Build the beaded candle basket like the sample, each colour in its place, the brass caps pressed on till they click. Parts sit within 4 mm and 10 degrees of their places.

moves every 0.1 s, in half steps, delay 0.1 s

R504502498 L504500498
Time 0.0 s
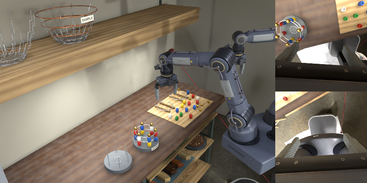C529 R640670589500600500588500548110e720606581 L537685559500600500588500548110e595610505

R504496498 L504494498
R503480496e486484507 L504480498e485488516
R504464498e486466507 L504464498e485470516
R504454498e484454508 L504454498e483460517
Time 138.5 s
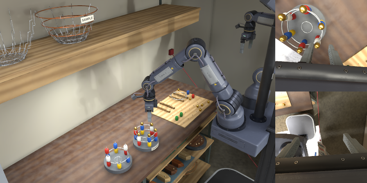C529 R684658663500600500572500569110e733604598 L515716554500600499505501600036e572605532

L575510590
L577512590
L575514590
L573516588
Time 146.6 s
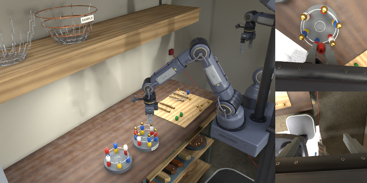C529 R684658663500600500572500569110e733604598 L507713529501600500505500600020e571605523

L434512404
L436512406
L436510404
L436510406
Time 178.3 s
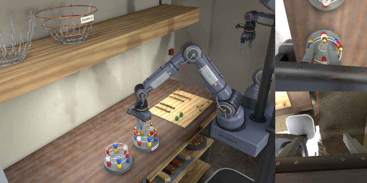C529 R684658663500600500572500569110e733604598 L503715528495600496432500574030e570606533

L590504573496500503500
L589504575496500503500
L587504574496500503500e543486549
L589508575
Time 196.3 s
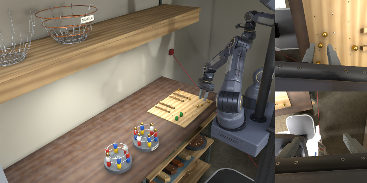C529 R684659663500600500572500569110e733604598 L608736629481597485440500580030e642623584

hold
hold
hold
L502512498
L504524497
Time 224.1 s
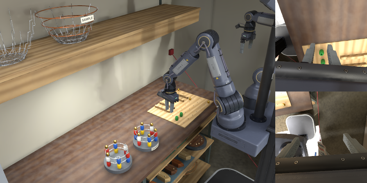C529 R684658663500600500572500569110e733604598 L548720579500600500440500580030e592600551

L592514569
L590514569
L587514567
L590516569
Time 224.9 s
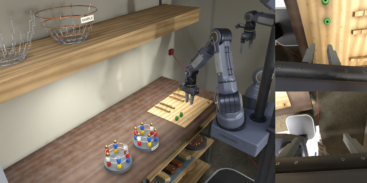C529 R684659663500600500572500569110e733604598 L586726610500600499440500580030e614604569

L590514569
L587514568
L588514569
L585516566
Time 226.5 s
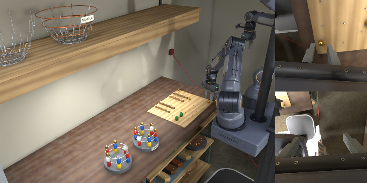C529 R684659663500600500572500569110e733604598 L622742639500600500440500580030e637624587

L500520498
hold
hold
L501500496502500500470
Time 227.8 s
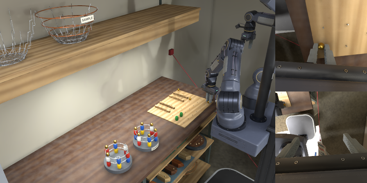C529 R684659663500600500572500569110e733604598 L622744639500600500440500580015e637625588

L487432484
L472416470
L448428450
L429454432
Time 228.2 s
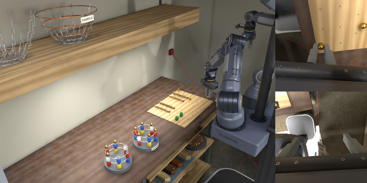C529 R684659663500600500572500569110e733604598 L617729634500600501440499580015e634614578

L414474420
L414480420
L416484420
L416484418
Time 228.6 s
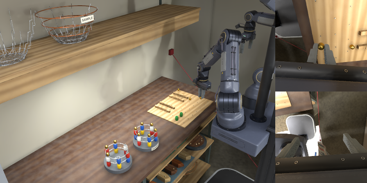C529 R684659663500600500572500569110e733604598 L599724618501600501440500580015e622605569

L414484416
L414482418
L414482418
L412482418
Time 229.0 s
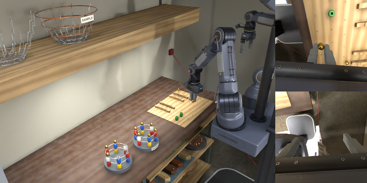C529 R684659663500600500572500569110e733604598 L581721601501600501440500580015e610600559

L414484418
L414484418
L414482418
L416482420
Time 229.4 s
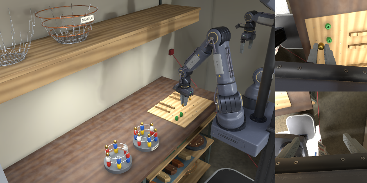C529 R684659663500600500572500569110e733604598 L563717585501600501440500580015e600597548

L416482420
L414482420
L414482418
L416482420
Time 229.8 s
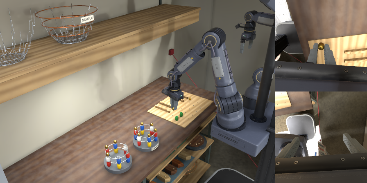C529 R684658663500600500572500569110e733604598 L546713569501600501440500580015e592596538

L414482418
L414484418
L414490418
L417498422
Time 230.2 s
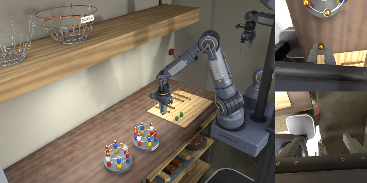C529 R684658663500600500572500569110e733604598 L527710552501600501440500580015e585598533

L419504421
L416508418
L416512418
L416514420e424550520
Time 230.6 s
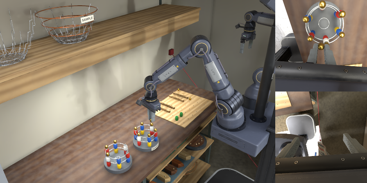C529 R684658663500600500572500569110e733604598 L510711536501600501440500580015e573604532

L416512420
L416512420
L416512420
L417512422
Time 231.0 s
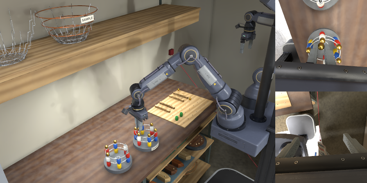C529 R684658663500600500572500569110e733604598 L490714517501600501440500580015e559614531

L428512430
L440510440
L460506458
L477504476
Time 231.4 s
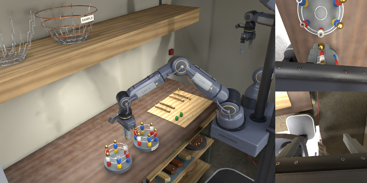C529 R683658662500600500572500569110e733604598 L479716507501600501440500580015e549625526

L492502487
hold
hold
hold
L502500500
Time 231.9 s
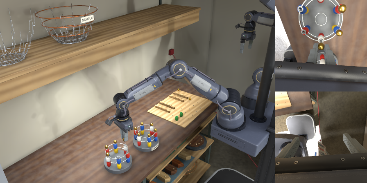C529 R683658663500600500572500569110e733604598 L477716506500600501440500580015e548627525

L502502500
L504514501
L504524501
L504530501
L504530499
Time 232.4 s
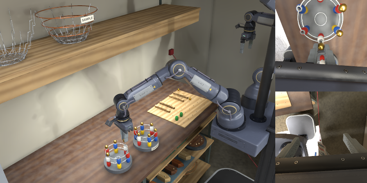C529 R683658663500600500572500569110e733604598 L477719506500600500440500580015e547628526

L504526499
L504522499
L502524500
L502524500
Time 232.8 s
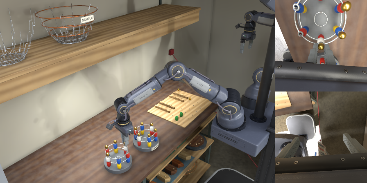C529 R684658663500600500572500569110e733604598 L477723506500600500440500580015e546630526

hold
L502522500500500500500
hold
hold
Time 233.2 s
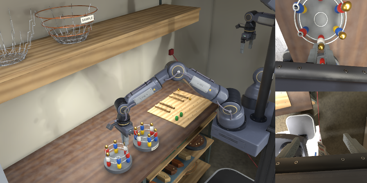C529 R684659663500600500572500569110e733603598 L477723506499600500440500580015e546630526

L502512500
L502504500500500498515
L502502500
hold
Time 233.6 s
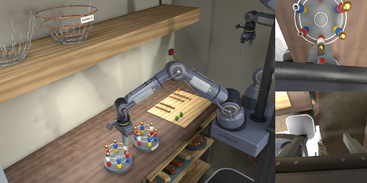C529 R683659663500600500572500569110e733604598 L477723506501600500440501580015e546630526

hold
hold
hold
hold
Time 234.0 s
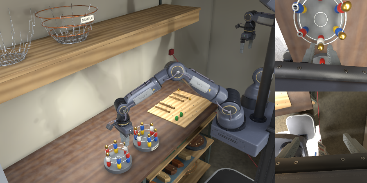C529 R683658663500600500572500569110e733604598 L477724506500600500440500580030e546630526

hold
hold
L504500499
L506500501
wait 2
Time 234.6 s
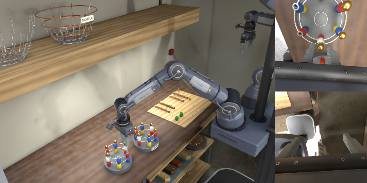C529 R683658663500600500572500569110e733604598 L478724507500600500440500580030e546629526

hold
L504482499
L509464504
L528454532500504502500
L551462560500508500500
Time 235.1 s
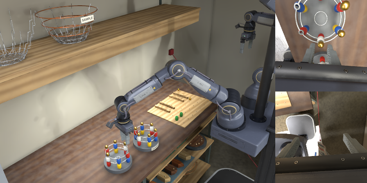C529 R683658663500600500572500569110e733604598 L479719508500600500440500580030e550624527

L565478580500514500500
L573494588500516500500
L575504588500516500500e540468543
L575504588500516500500
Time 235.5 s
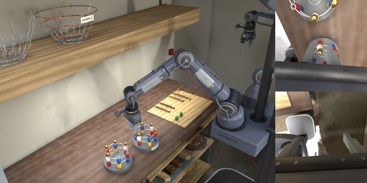C529 R684658663500600500572500569110e733604598 L492715524500600500448500586030e561613533

L573504588500518500500
L575504590502518500500
L575504590502518498500
L573504590500518498500
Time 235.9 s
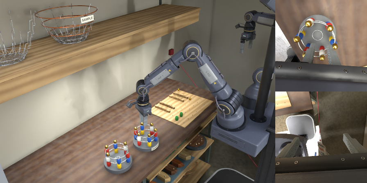C529 R684658663500600500572500569110e733604598 L507716543500600500459500591030e571606537

L571506589500516500500
L573508588500516500500
L573510586500518500500
L575514590500518500500
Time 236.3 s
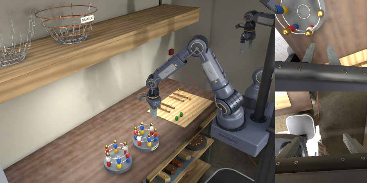C529 R684658663500600500572500569110e733604598 L521717562500600500471500596030e578603543

L573516588500516500500
L573516588500516500500
L573516588502518500500
L573516588502518500500
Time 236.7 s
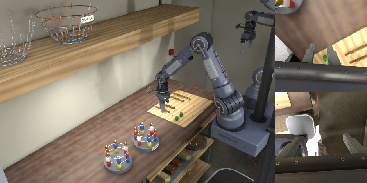C529 R684658663500600500572500569110e733604598 L536720581500600499483500598030e584603551

L573516586500518500500e523520569
L571514587500518500500e525524571
L573516588502518500500e525526569
L573516586502516500500
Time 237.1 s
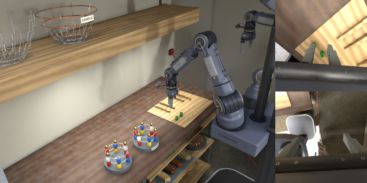C529 R684659663500600500572500569110e733604598 L551723599499600500496500600030e591605562

L571516587502516500500
L570516585500516500500
L571516589500518500500
L573516588500518500500
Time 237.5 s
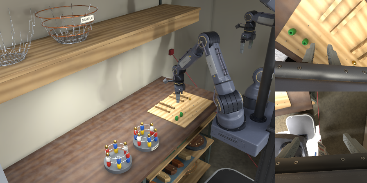C529 R684659663500600500572500569110e733604598 L565726618499600500508500600030e599610573

L570516585502518500500
L573516586502518498500
L568516585502516500500
L570520585500516500500
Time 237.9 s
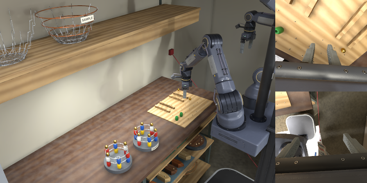C529 R684659663500600500572500569110e733604598 L582730639500600500522500598030e606617583

L560524572500514500500
L546526555502512500500
L528526533502508500500
L515522516502506500500
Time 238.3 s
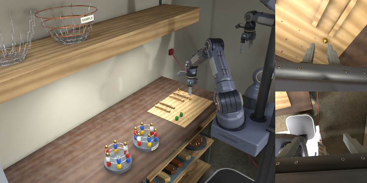C529 R684659663500600500572500569110e733604598 L592734651500600500530500596030e611625591

hold
L501506496
L499502496
hold
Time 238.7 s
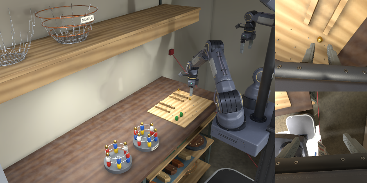C529 R684659663500600500572500569110e733604598 L593736652500600500531500595030e610627592

L499502496
L499512496
L497522494
L495532495
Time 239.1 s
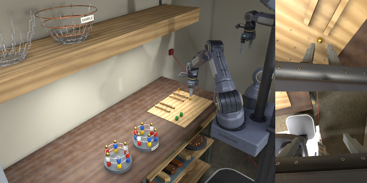C529 R684659663500600500572500569110e733604598 L592739652500600500531500595030e610628593

L495538495
L497534496
L499522496
hold
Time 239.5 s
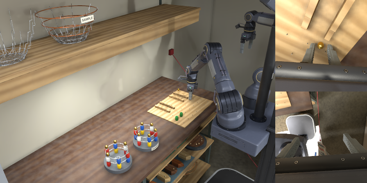C529 R684659663500600500572500569110e733604598 L591745652500600500531500595030e609631595

hold
hold
L500500498500500500470
hold
hold
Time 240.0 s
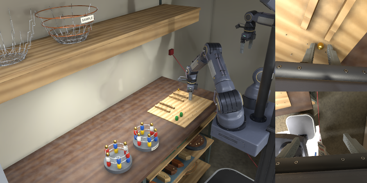C529 R684659663500600500572500569110e733604598 L591745652500600500531500595030e609632595

hold
hold
hold
hold
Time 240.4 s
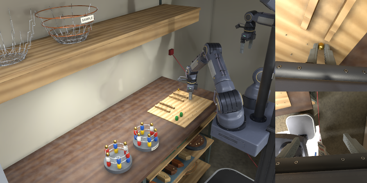C529 R684659663500600500572500569110e733604598 L591745652500600500531500595015e609632595

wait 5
L499500494
hold
hold
L499502496
hold
L499498496
L501482496
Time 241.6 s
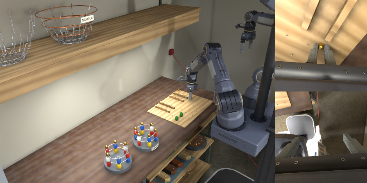C529 R684659663500600500572500569110e733604598 L591745652500600500531500595015e609631595

L499460494
L491432483
L480416467
L461430440
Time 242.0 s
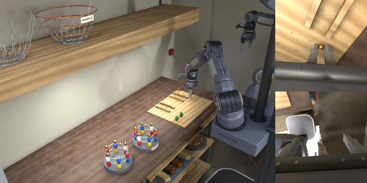C529 R684659663500600500572500569110e733604598 L590735650500600500531500595015e608623589

L444452417
L436472404
L435478402
L436482404
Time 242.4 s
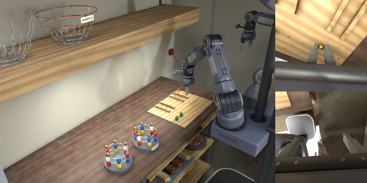C529 R684659663500600500572500569110e733604598 L579725634500600500531499595015e601612576

L434482402
L435482400
L435482402e463484454
L435482402
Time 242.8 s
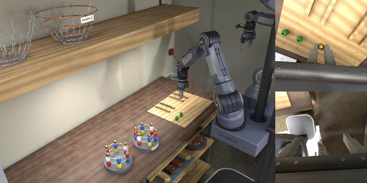C529 R684659663500600500572500569110e733604598 L565722614500600500531500595015e594605563

L434482402
L434480402
L436480404
L435480402
